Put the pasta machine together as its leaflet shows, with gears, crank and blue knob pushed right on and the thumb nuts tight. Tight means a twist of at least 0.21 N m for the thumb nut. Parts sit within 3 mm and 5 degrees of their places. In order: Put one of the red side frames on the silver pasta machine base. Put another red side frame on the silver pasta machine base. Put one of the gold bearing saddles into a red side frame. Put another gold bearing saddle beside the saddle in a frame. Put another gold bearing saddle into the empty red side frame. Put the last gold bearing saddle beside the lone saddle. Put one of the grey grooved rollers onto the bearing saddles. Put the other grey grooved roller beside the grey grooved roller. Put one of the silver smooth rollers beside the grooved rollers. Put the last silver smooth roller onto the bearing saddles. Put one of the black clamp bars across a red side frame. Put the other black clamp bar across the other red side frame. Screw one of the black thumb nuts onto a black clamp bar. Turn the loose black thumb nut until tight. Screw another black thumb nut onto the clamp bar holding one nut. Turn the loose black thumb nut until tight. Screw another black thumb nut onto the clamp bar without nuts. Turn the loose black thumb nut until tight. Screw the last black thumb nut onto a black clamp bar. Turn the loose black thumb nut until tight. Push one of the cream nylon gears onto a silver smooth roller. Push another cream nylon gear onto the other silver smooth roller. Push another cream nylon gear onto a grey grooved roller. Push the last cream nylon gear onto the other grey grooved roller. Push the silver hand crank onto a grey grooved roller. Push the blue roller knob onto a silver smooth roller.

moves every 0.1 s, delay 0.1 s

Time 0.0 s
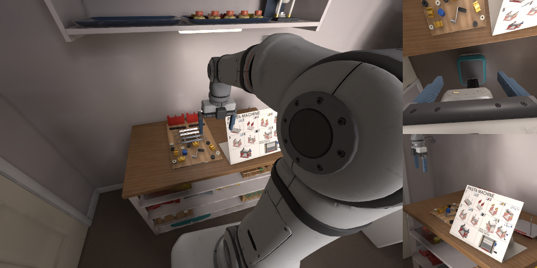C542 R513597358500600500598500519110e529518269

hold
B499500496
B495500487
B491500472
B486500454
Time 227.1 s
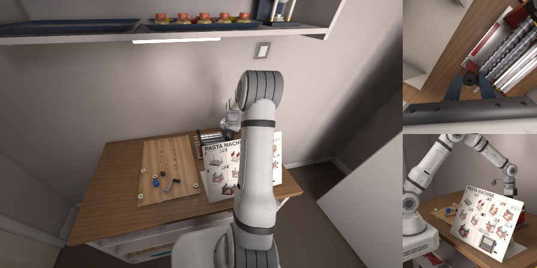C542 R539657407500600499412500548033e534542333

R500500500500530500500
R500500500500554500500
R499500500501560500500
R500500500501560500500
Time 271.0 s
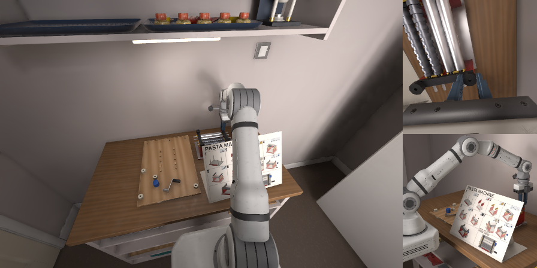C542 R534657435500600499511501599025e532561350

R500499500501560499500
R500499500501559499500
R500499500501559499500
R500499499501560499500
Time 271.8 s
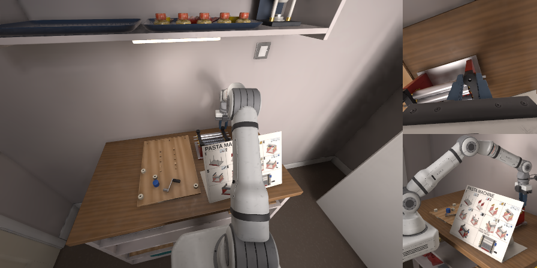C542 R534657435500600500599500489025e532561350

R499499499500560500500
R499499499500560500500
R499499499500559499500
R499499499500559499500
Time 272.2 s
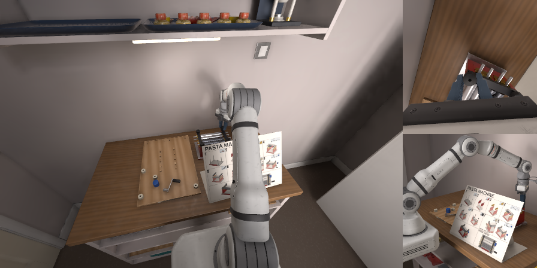C542 R534657435500600500550500413025e532561350

R499499500500559500500
R499499500500560500500
R499499500500560500500
R499499500500559500500
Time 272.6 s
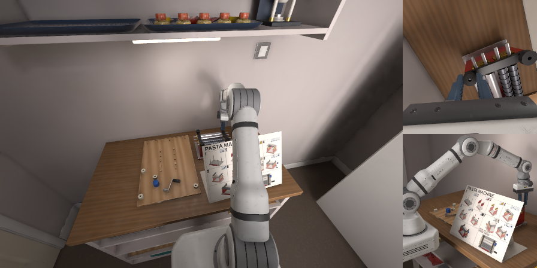C542 R534657435500600499480499402025e532561350

R499499500500559500500
R499499500500559500500
R499499500500556499500
R499498500500537499500
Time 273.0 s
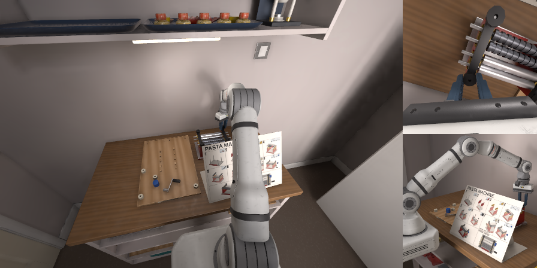C542 R534657435500600499414500449025e532561350

hold
hold
hold
R499498500500477500510
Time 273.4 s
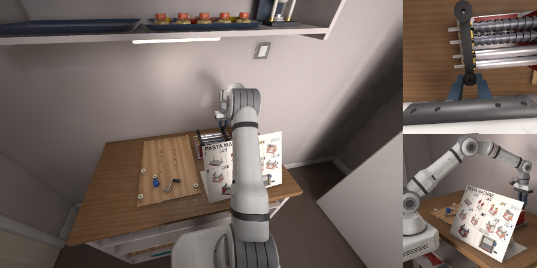C542 R534657435500600499402500479025e532561350

R499498500500454500508
R499498500500441500500
R499499500500440500500
R501500500500440500500
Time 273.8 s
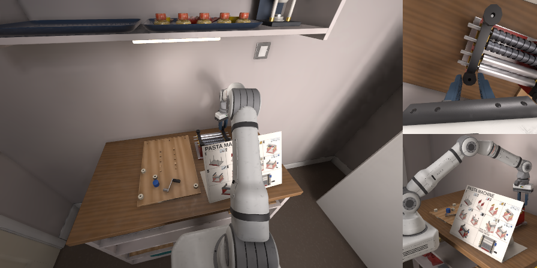C542 R533657435500600499424500434033e531561350

R501500500500441500500
R500500499500441500500
R500500499500441500500
R500500500499440500500
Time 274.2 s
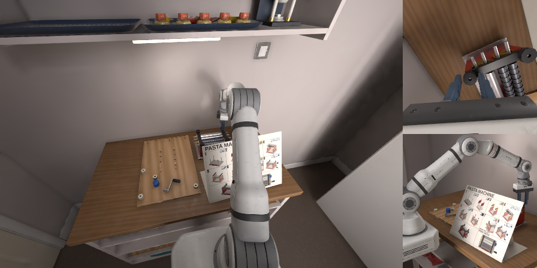C542 R534657435501600500498500400033e531561350

R500500500499440500500
R500500500499441500500
R500499499500441500500
R500499500500441500500
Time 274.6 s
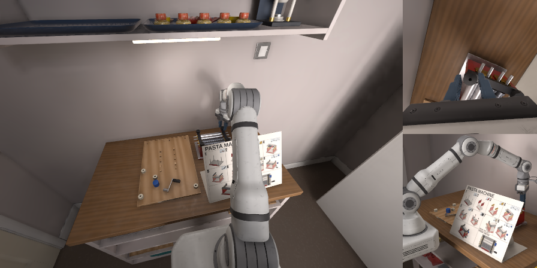C542 R534657435501600499579499439033e531561350

R500500500500441500500
R500500500499441500500
R500500499499441500500
R501500500500441500500
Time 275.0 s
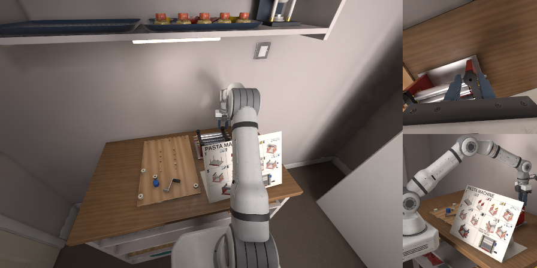C542 R534657435501600500600499507033e531561350

R500500500500441501500
R500499500500441500500
R500499500500440500500
R500500499500440500500
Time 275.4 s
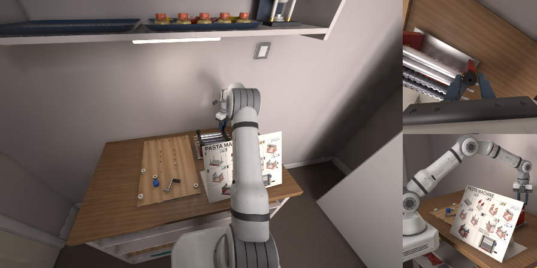C542 R534657435500600500562500578033e531561350

R500500499499441500500
R500500500500441500500
R500499500500441500500
R500499500500441500500
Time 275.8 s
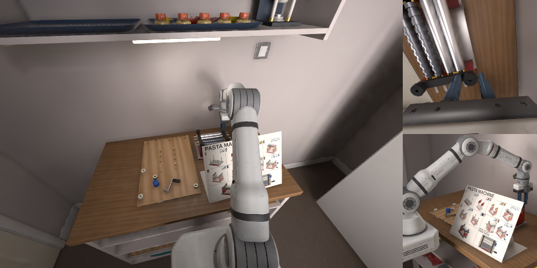C542 R533657435500600499484501599033e531561350

R500500500500441500500
R500500500500441500500
R500500499500448500467
R500499500500487500500
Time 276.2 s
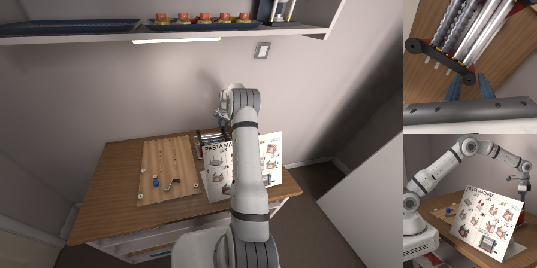C542 R534657435500600500416501555033e531561350

R500500500500529500500
R500500501500554500500
R500500500500560500500
R500500500500560500500
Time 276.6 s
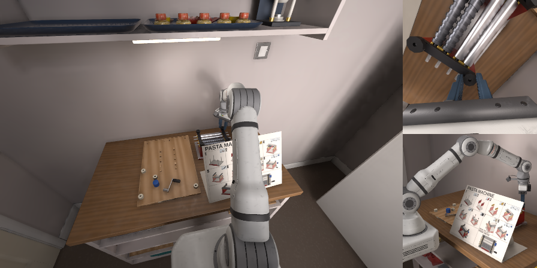C542 R534657435500600499427501568025e531561350

R500500500500560500500
R500500500501560500500
R500500500501560499500
R500499500500559499500
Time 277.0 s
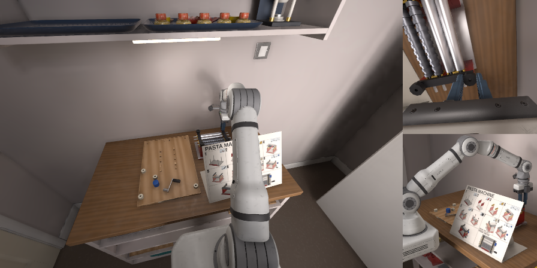C542 R534657435500600499513501599025e532561350

R500499500500559500500
R500499499501559500500
R500499499501560500500
R500499499500560500500
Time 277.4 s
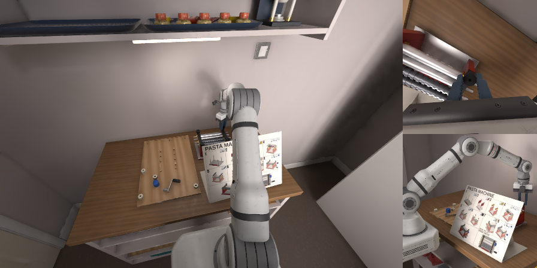C542 R534657435500600499575500566025e532561350

R500499499500559500500
R500499499500559500500
R499499499500560500500
R499499499500560500500
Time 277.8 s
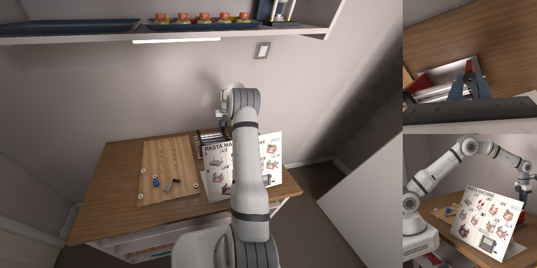C542 R534657435500600500598500478025e532561350

R499499499500559500500
R499499499500559500500
R499499499500559500500
R499499499500560500500
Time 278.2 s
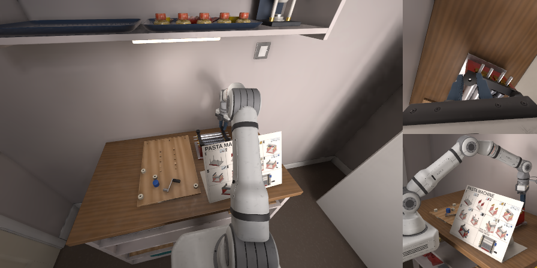C542 R534657435500600500558499419025e531561350

R499499499500560500500
R499499500500560500500
R499499500500557500500
R500500500500498500500
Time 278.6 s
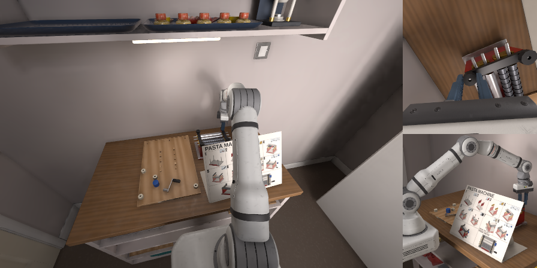C542 R534657435500600499479499402025e532561350

hold
hold
hold
hold
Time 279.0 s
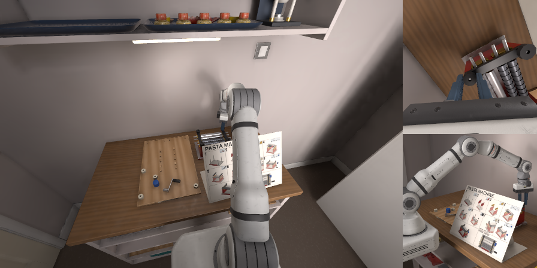C542 R534657435500600499480499402025e532561350

R500500500500521500500
R500500500500544500500
R500500500500558500500
R500500500500557500500
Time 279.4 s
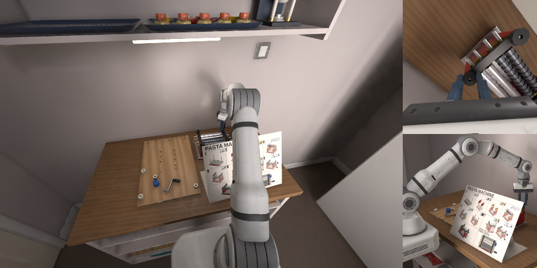C542 R534657435500600499446499416026e532561350

R500500500500538500500
R500499500500517499500
hold
hold
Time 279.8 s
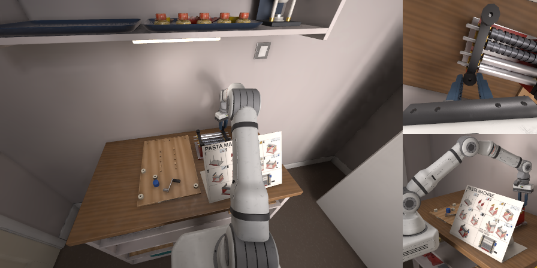C542 R534657435501600499415500447027e532561350

R500499500501500500510
R500499500501500500509
hold
hold
